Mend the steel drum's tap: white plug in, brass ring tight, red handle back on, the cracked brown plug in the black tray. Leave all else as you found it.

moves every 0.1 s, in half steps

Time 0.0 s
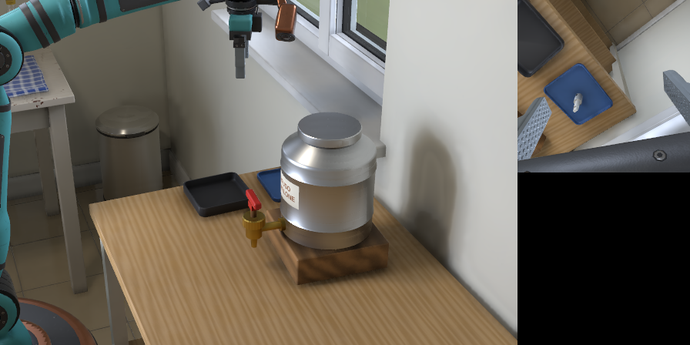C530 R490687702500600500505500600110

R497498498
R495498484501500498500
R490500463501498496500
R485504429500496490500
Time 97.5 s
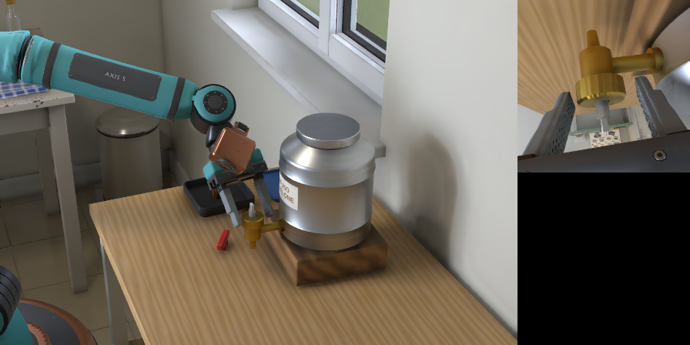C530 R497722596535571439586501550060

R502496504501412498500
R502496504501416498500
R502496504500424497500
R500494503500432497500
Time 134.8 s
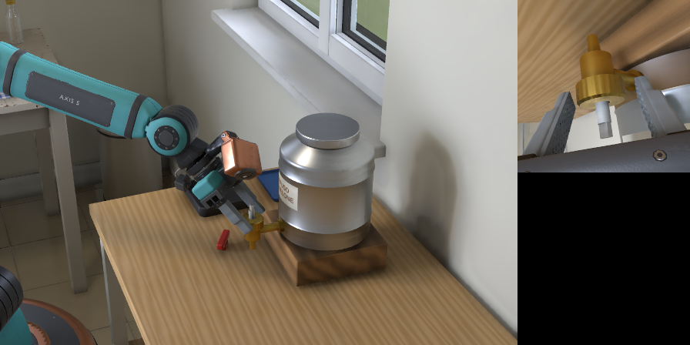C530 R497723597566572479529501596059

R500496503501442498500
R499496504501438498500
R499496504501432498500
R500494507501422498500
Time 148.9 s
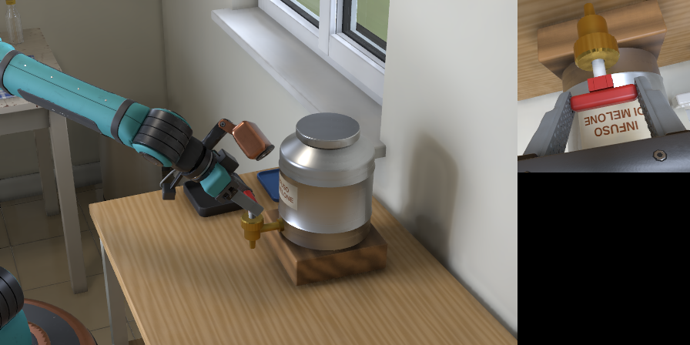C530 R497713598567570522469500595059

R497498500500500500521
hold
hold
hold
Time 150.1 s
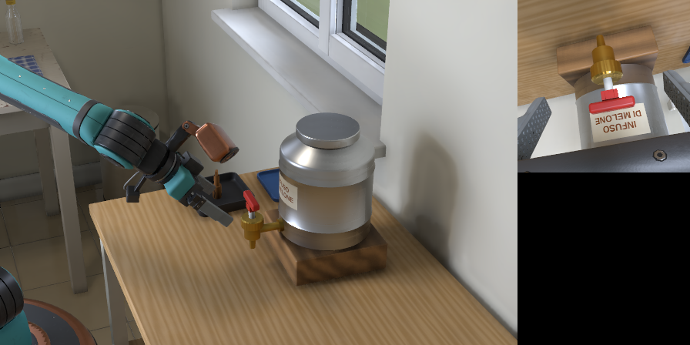C530 R480711592567571522469500595110

R457490488
hold
hold
hold
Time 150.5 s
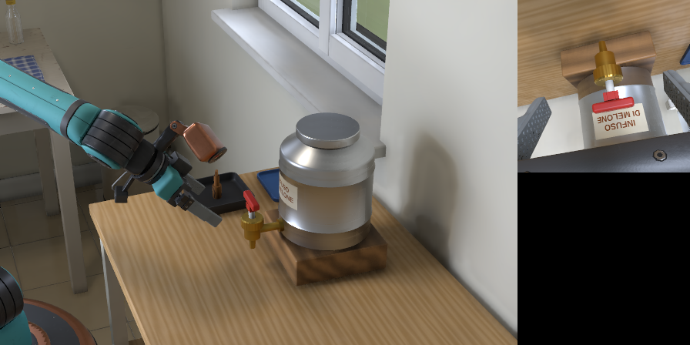C530 R476710591567571522469500595110

hold
R497496500
hold
hold
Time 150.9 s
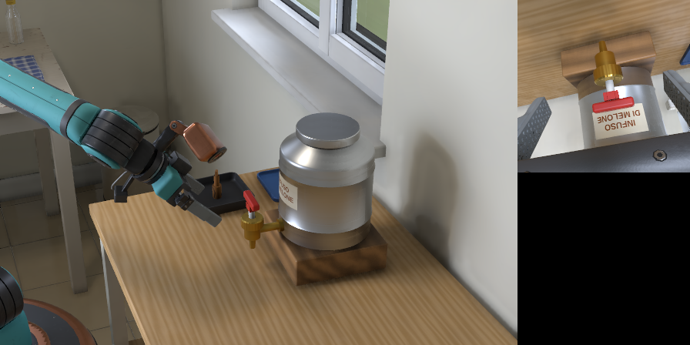C530 R476710591567571522469500595110

hold
hold
hold
hold
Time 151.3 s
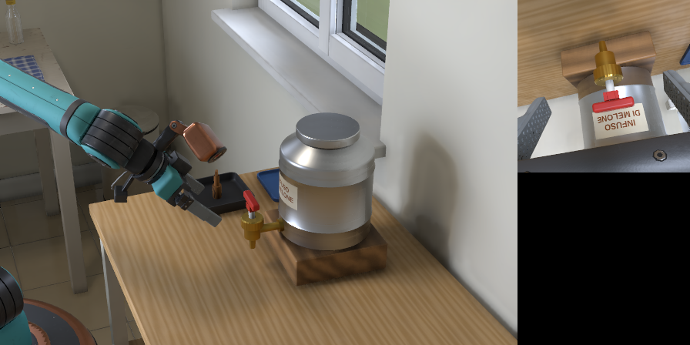C530 R476710591567571522469500595110

done
